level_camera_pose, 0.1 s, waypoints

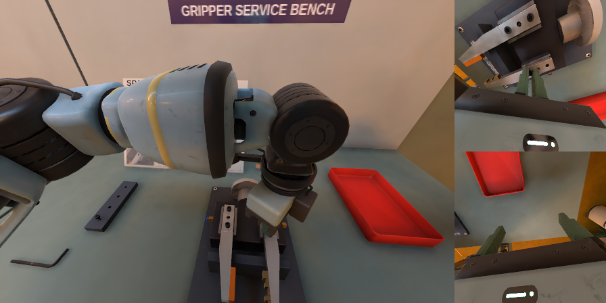R 458 186 116, 0 100 0, 100 0 0, 110. L 80 282 163, 0 100 1, 67 -1 74, 8. Base. Head 0 35. Camera 373, 0 57 82, 100 0 0
R614546279500600500600500500110 L520571291500600501567499574008 B500500500 E500500

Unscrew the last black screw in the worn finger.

R615546279 L520571291500600500477500597000 B500499500 E497500
